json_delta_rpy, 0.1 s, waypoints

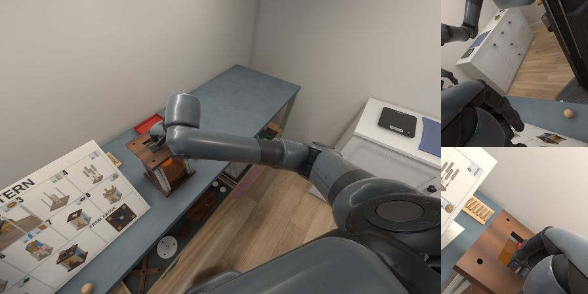R 521 5 205, 0 0 -100, 88 48 0, 34, tips 16 22 123, 26 72 124, 6 72 124, -13 42 57. L 371 402 246, 1 0 -100, 18 98 0, 15, tips 17 -31 124, 25 -63 125, 6 -62 125, -14 -63 121. Base. Camera 123 -27 642, 61 -23 -76, -35 -94 0

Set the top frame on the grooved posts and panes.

{"right": {"position": {"x": -1.2, "y": -0.1, "z": -9.1}, "rotation": {"roll": 0.1, "pitch": -0.2, "yaw": 0.0}, "grip": 0.20, "thumb": {"thumb_x": 3.2, "thumb_y": 30.7, "thumb_z": -9.8}, "index": {"index_x": -1.0, "index_y": -16.8, "index_z": -4.3}, "middle": {"middle_x": 0.0, "middle_y": -15.9, "middle_z": -5.5}, "ring": {"ring_x": 0.2, "ring_y": -0.4, "ring_z": 0.2}}, "left": {"position": {"x": 0.1, "y": 0.1, "z": 0.1}, "rotation": {"roll": 0.0, "pitch": 0.1, "yaw": 0.2}, "grip": 0.17, "thumb": {"thumb_x": 0.1, "thumb_y": 0.9, "thumb_z": -1.0}, "index": {"index_x": 0.1, "index_y": 0.1, "index_z": 0.0}, "middle": {"middle_x": 0.0, "middle_y": 0.2, "middle_z": 0.1}, "ring": {"ring_x": -0.2, "ring_y": 0.4, "ring_z": 0.0}}}
